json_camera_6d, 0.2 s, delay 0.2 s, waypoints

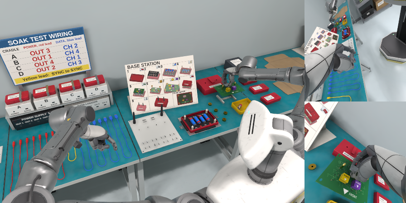R 466 -106 1505, 1 76 65, -37 -60 71, 18, tips 16 34 134, 25 69 135, 6 69 135, -11 47 60. L -213 202 954, -11 81 58, -80 28 -53, 0, tips 27 -85 102, 31 -119 131, 6 -44 70, -11 -41 63. Base. Camera 998, -1 -76 -65
{"right": {"position": [0.466, -0.106, 1.505], "rotation": [-0.930, 0.245, -0.274, -0.367, -0.602, 0.709], "gripper": 0.018, "thumb": [0.016, 0.034, 0.134], "index": [0.025, 0.069, 0.135], "middle": [0.006, 0.069, 0.135], "ring": [-0.011, 0.047, 0.060]}, "left": {"position": [-0.213, 0.202, 0.954], "rotation": [0.592, 0.522, -0.614, -0.799, 0.276, -0.534], "gripper": 0.000, "thumb": [0.027, -0.085, 0.102], "index": [0.031, -0.119, 0.131], "middle": [0.006, -0.044, 0.070], "ring": [-0.011, -0.041, 0.063]}, "base": [0.000, 0.000, 0.000]}

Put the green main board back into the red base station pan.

{"right": {"position": [0.446, -0.093, 1.489], "rotation": [-0.930, 0.248, -0.270, -0.367, -0.596, 0.715], "gripper": 0.004, "thumb": [0.020, 0.067, 0.119], "index": [0.023, 0.052, 0.129], "middle": [0.006, 0.053, 0.128], "ring": [-0.011, 0.047, 0.060]}, "left": {"position": [-0.213, 0.202, 0.954], "rotation": [0.590, 0.517, -0.619, -0.801, 0.280, -0.529], "gripper": 0.000, "thumb": [0.027, -0.085, 0.103], "index": [0.031, -0.119, 0.131], "middle": [0.006, -0.043, 0.070], "ring": [-0.010, -0.040, 0.064]}, "base": [0.000, 0.000, 0.000]}
